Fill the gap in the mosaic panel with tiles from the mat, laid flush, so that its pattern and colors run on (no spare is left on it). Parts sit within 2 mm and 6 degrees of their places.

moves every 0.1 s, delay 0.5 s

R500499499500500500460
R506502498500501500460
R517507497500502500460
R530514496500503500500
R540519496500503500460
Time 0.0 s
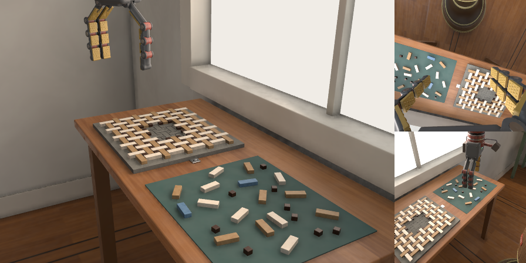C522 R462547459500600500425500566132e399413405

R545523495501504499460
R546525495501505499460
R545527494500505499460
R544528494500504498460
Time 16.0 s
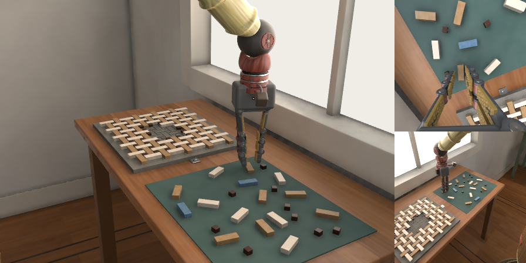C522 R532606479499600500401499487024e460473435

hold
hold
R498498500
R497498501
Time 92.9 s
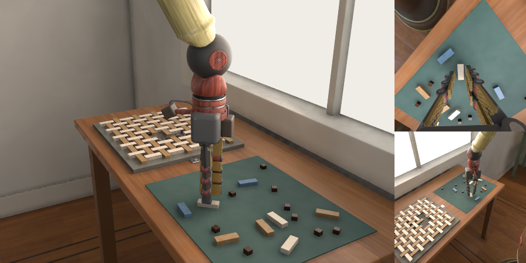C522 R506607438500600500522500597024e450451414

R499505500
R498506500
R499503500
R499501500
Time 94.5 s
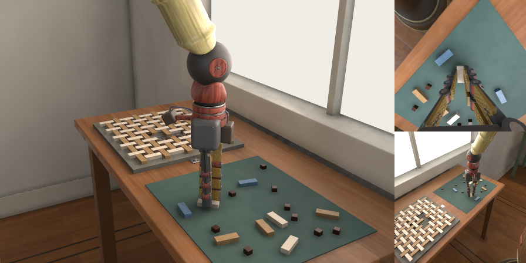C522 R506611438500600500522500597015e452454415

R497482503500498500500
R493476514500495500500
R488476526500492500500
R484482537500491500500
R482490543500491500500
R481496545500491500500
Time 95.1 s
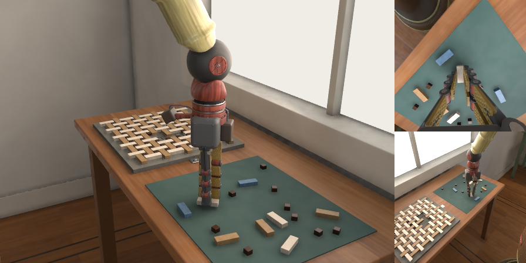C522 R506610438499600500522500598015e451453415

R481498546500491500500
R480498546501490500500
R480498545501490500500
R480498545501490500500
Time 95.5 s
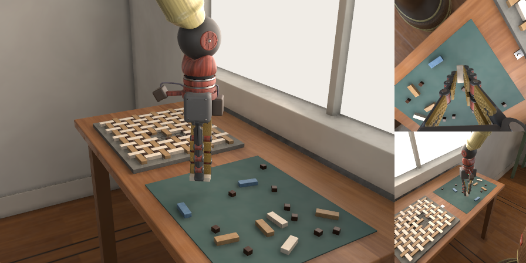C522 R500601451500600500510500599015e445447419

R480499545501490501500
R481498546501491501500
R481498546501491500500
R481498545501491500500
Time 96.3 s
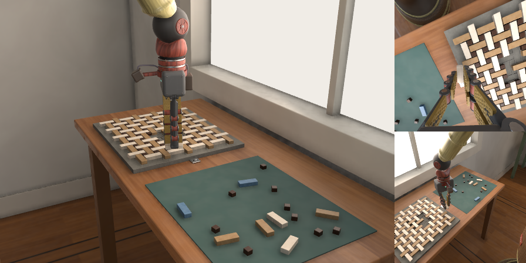C522 R484600491500600500482500598015e435451440

R486502534501490500500
R490506526501491500500
R493508518501492501500
R496508508501494501500
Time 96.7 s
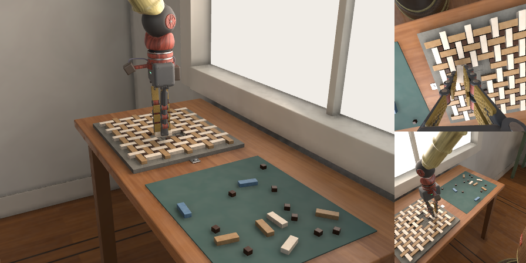C522 R477600508500600500469500595015e430455451

R499505502501497500500
hold
hold
hold
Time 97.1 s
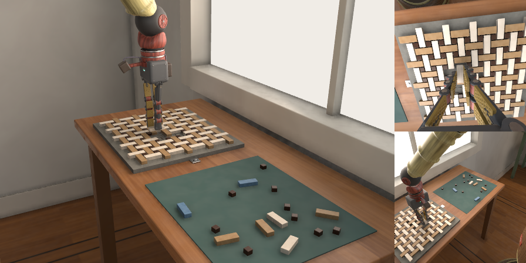C522 R470603525500600499455501589015e426461459

hold
R500499499
hold
R500498498
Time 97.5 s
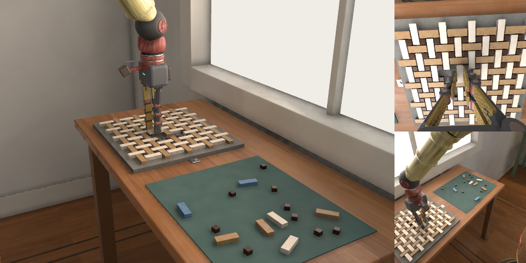C522 R469605526500600500451500587015e426464461

R501498497
hold
hold
hold
R500500499
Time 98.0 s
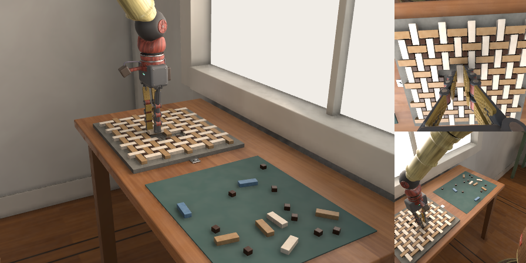C522 R469606527500600500451500587015e426464461

R500502499
R500503499
R500502499500500500505
hold
hold
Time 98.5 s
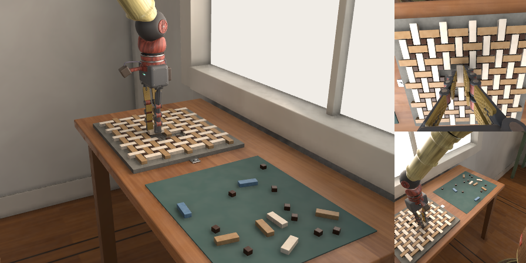C522 R469606526500600500451500587015e426464461

hold
hold
hold
hold
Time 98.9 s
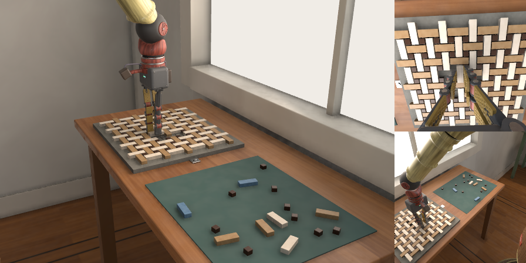C522 R470607526500600500451500587015e427466462

hold
R497496503
R494494508
R494496508
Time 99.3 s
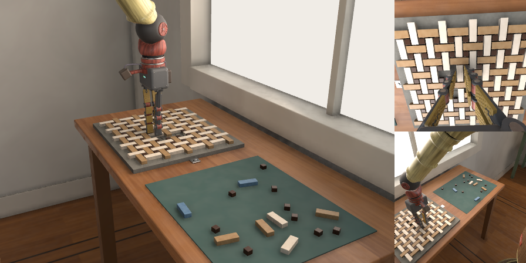C522 R469607526500600500451500587020e427466462

R497500503
R499502500
R500502499
hold
hold
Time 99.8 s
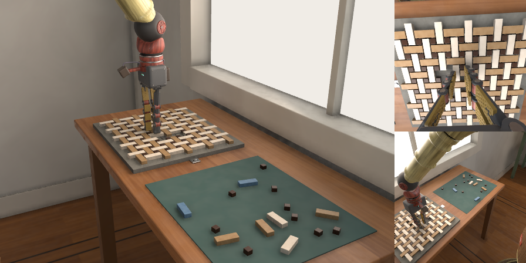C522 R468606528500600500451500587020e426465462

R501492497500498500504
R503485493500496500500
R510481482500492500500
R516484468500488500500
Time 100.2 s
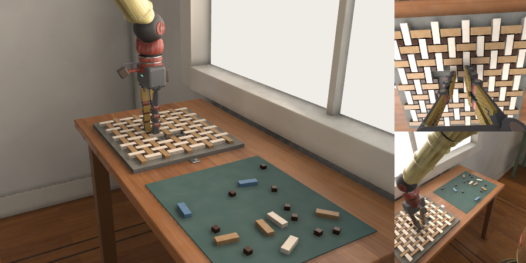C522 R467607529500600500451500587020e426467463

R523489458500485500500
R526494453500484500500
R527497451500484500500
R527498451500485500500
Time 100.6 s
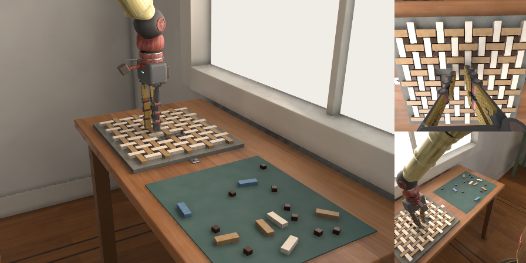C522 R468604528500600500447500585020e425464462

R527498452499484500500
R527499451499484500500
R527499451499484499500
R527498451499484499500
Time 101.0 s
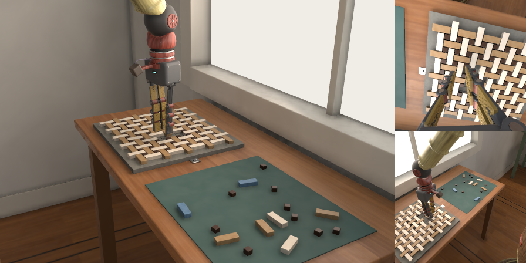C522 R479600510500600501430499571024e430457453

R527498452499484499500
R526499451499484500500
R526499451499484500500
R527498452500484499500
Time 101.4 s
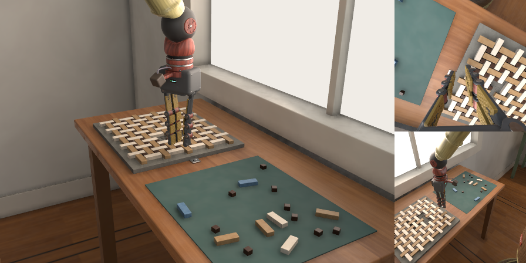C522 R491600489499600501415499553024e437454442

R526498452500484499500
R526498452499485500500
R526498452499485500500
R527498452499484499500
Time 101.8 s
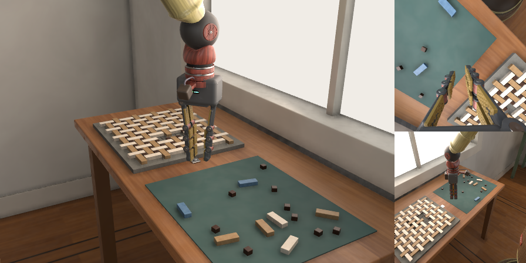C522 R503600468499600500405499530024e444452431

R526499452499484499500
R525499453499484499500
R522501458499484499500
R519504465499484499500
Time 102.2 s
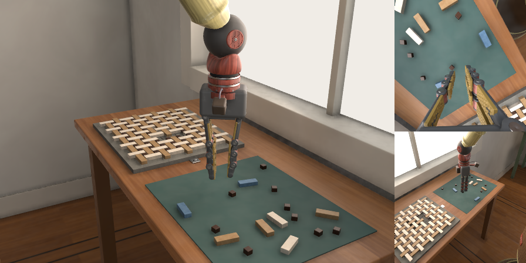C522 R515600448499600501400499507024e450452419

R514509474499485499500
R509512483500486499500
R504511491500490500500
R500508497499495500500
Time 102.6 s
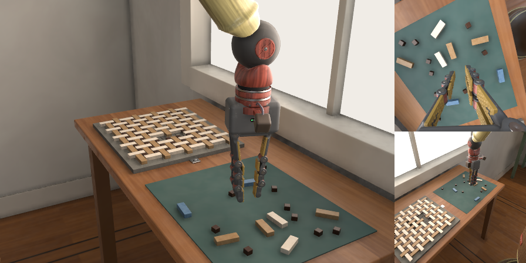C522 R526601427499600500401499483024e457454408

hold
R498500500500500499500
hold
hold
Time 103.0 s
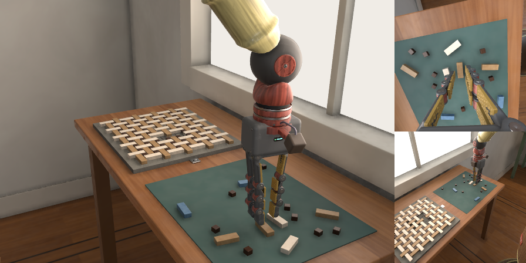C522 R532606417499600501407500462024e461459401

hold
hold
R498497501
R498497502
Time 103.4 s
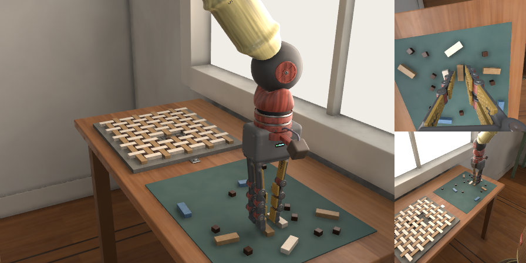C522 R532607417500600500408500460024e462460401

hold
R498498500
hold
hold
R499502500
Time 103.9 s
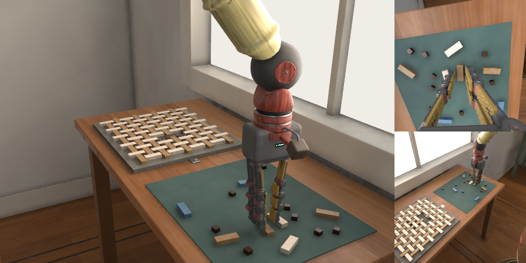C522 R532607417500600500408500460024e462460401

R499506500
R499507500
R499504500
hold
R498499500
R498498500500500500488
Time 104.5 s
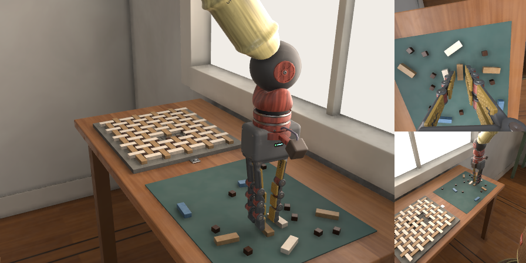C522 R532608417500600500408500460024e462461402

hold
hold
hold
hold
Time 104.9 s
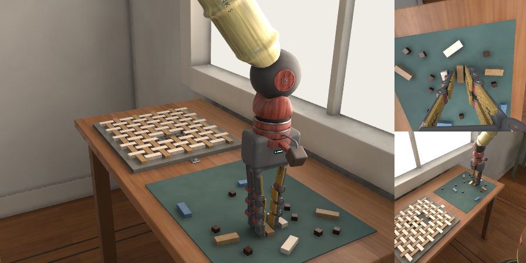C522 R532611417500600500408500460024e463462402

hold
hold
hold
R499490500
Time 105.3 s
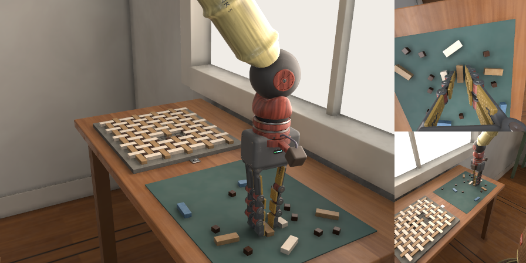C522 R532611417500600500408500460022e463462402

R498482503
R494475514500499500500
R487476526
R484482537500499500500
R481491544500499500500
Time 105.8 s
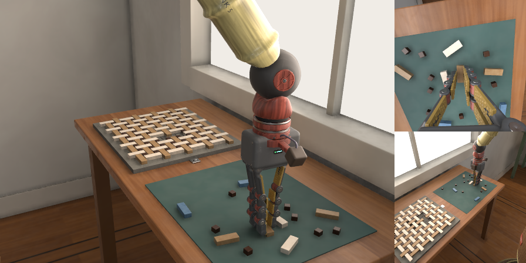C522 R532611417500600500408500460015e463462402

R480496547500499500500
R480498547500499500500
R480498546501498500500
R480498546
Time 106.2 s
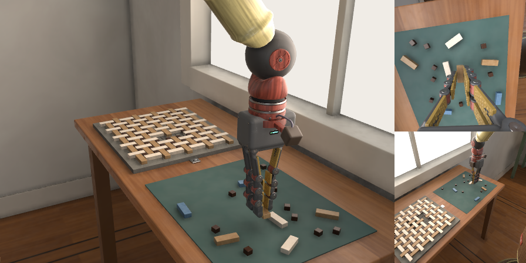C522 R530602423500600500409500459015e459456404

R480498546
R480498547500499500500
R480498547
R480498547501499500500
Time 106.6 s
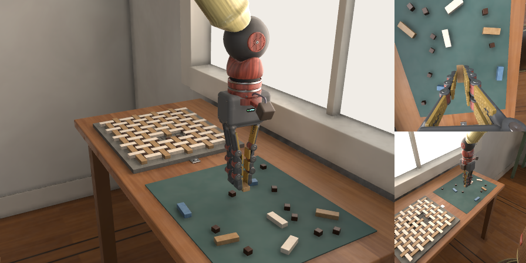C522 R522600443500600499409500458015e454454415

R480498547501499501500
R481498546501499501500
R480498546501498500500
R480498546
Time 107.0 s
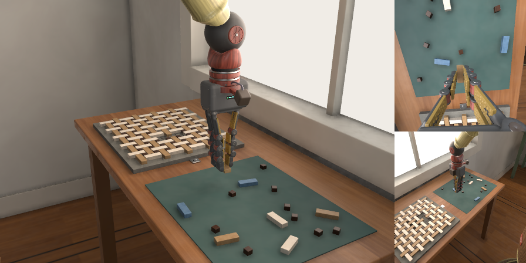C522 R514600460500600499410500456015e449455426

R480498546
R481499546501499500500
R481498546
R481498545501499500500
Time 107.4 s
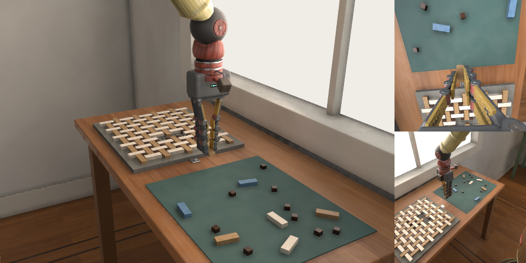C522 R506600481500600499411499455015e445458437

R483500541
R485503535501499500500
R489506526
R492508517501499501500
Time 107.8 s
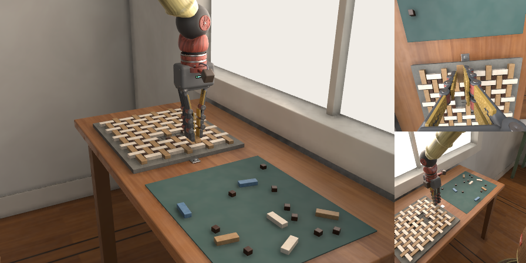C522 R497600504500600499412500453015e440461448

R497507509501499500500
R499505502
R499502499
hold
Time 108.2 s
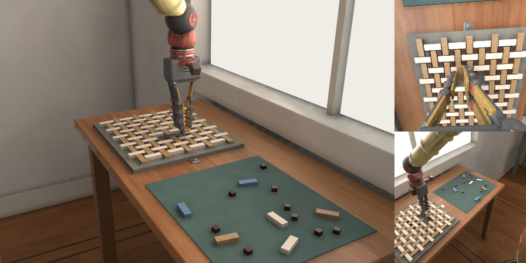C522 R489601522500600499412500452015e435467457

hold
hold
hold
hold
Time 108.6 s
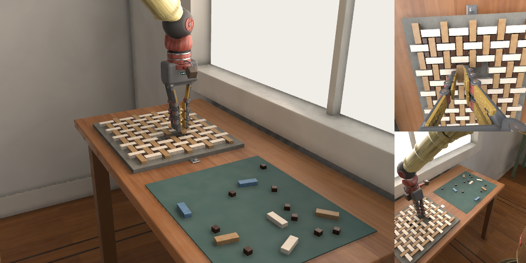C522 R487605527500600500413500451015e435471460

R501498497
hold
hold
R500498498
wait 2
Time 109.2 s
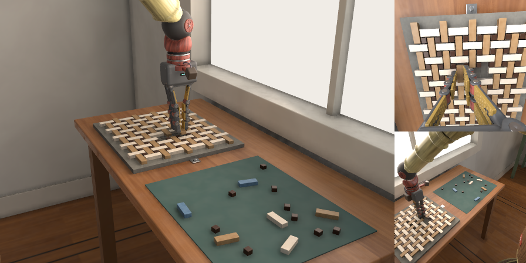C522 R487605527500600500413500451015e435472461

R500500499
R500503499
R500503498
R500502498500500500510
R500500499500500500505
hold
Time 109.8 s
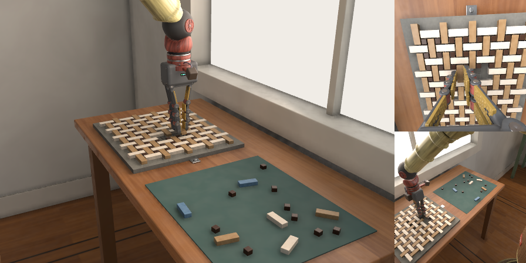C522 R487605527500600500413500451015e435471460

hold
hold
hold
R500498498
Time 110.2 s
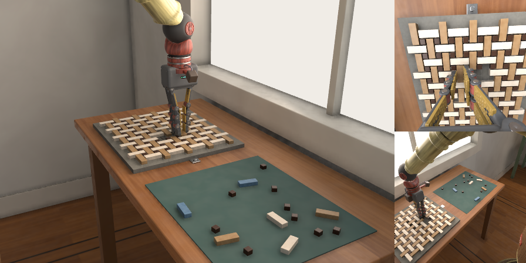C522 R487607527500600500413500451015e435473461

hold
hold
hold
R495495496
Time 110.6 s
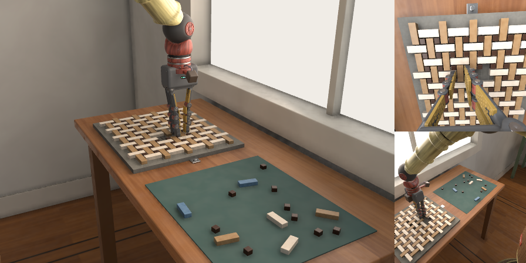C522 R487607527500600500413500451020e435473461

R490494493
R491496494
R494500496
R498502498
R500502498
Re504506506
R500499499
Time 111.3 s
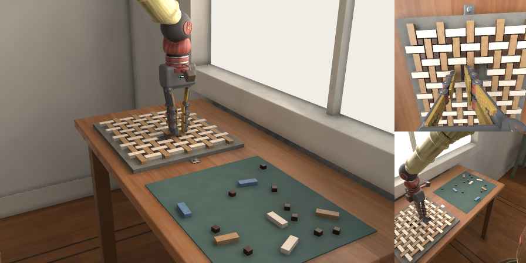C522 R485606526500600500413500451020e434471460

hold
hold
R501491497500500500504
R503484493
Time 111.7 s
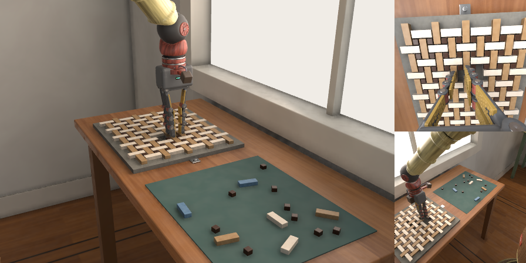C522 R484607525500600500413500451020e434470460

R509481481
R515484468500499501500
R522489458
R525494454500499500500
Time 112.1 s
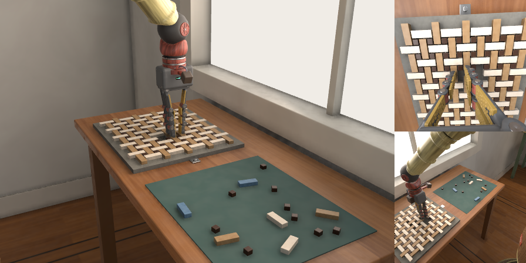C522 R484607525500600499413500451020e434470460

R525498452
R525498452
R524499451499499500500
R525499452
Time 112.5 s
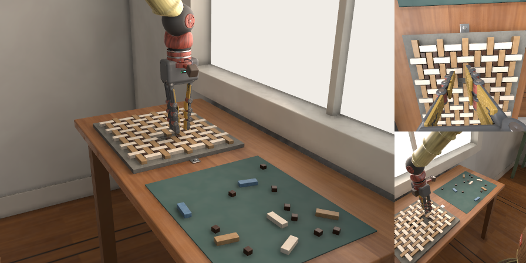C522 R488601518500600500413500450024e435464455

R525498452500499500500
R525498452
R525498452
R524499452499499499500
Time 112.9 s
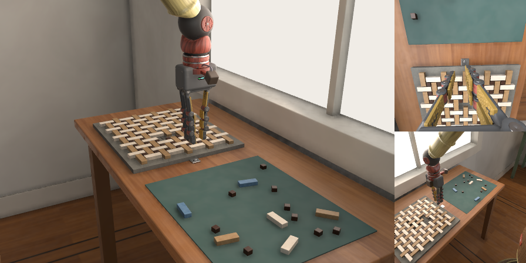C522 R500600495500600500414500449024e441459444

R524499452
R524498452
R525497452499499500500
R524498453
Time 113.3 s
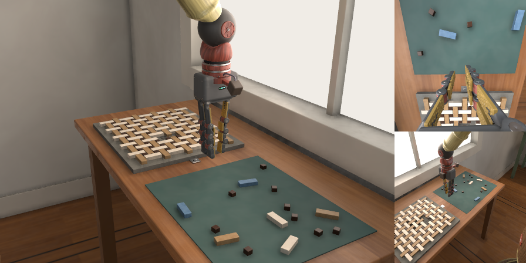C522 R512600475499600501414500448024e448457433

R524499453
R523499454
R521501458499499499500
R518504464
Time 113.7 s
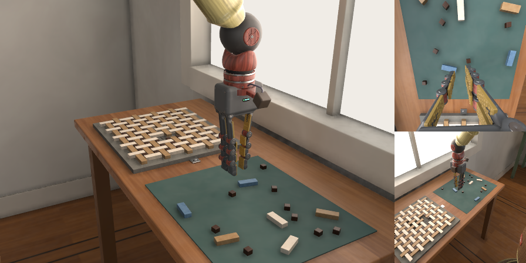C522 R523600454500600500415500447024e454457422

R513509474
R508512483500499500500
R503511491
R501507497
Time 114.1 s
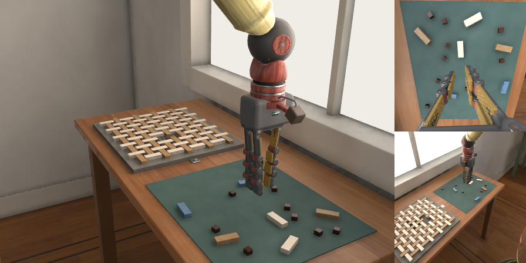C522 R534601434499600500416499447024e460459411

R499503500
hold
hold
hold
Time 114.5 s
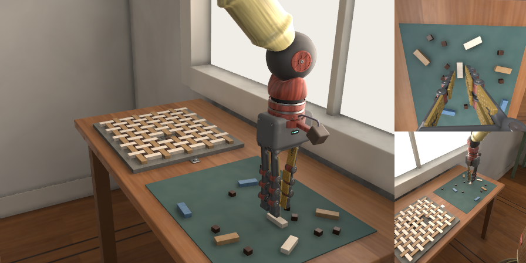C522 R539605424499600500416499445024e465463405

hold
hold
R498498500
R497498501
hold
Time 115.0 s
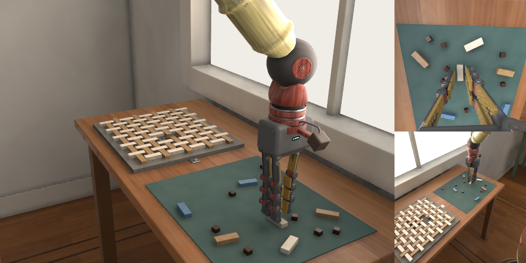C522 R539607423499600500416499445024e466465405

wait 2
R499501500
R499505500
R499506500
R499504500
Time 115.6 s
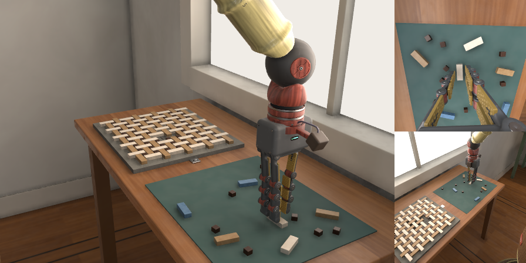C522 R539607424499600500416499445024e465465405

R499502500
R499500500500500499500
hold
hold
hold
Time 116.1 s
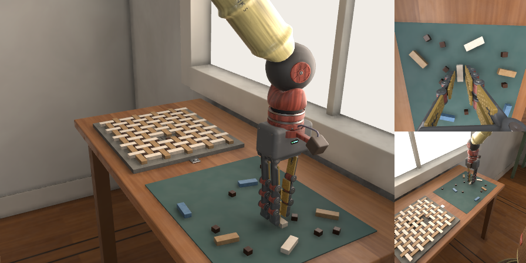C522 R539610424499600500416499445024e466466405

R498498499500500500488
hold
hold
hold
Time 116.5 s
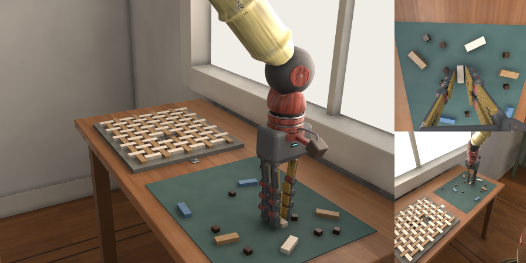C522 R539611424500600500416500445024e466467405

hold
hold
hold
hold
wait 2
